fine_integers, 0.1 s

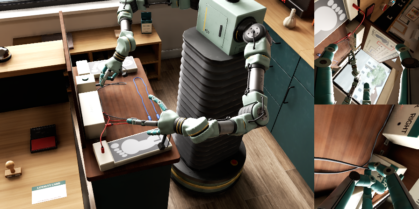R 608 -190 42, 59 3 -81, 77 -31 55, 19, tips 0 28 102, 10 8 148, -9 8 148. L 629 285 231, 44 -85 -28, 86 30 42, 142, tips 0 82 147, 71 -41 147, -71 -41 147. Base. Camera 1048 1059 1122, -38 -62 -68, -87 50 3
60765,-19050,4223,21812,15897,7323,1945,0,2829,10239,1003,796,14819,-889,819,14841,62950,28478,23102,13170,13443,-4427,14210,0,8197,14659,7108,-4103,14653,-7106,-4102,14655,0,0,0

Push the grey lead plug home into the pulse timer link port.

61346,-19339,4211,21759,15815,7349,2949,0,2778,10039,1753,1198,14769,-1592,1220,14840,63017,28473,23063,13160,13453,-4444,14210,0,8201,14657,7109,-4104,14653,-7109,-4104,14653,5,0,-1
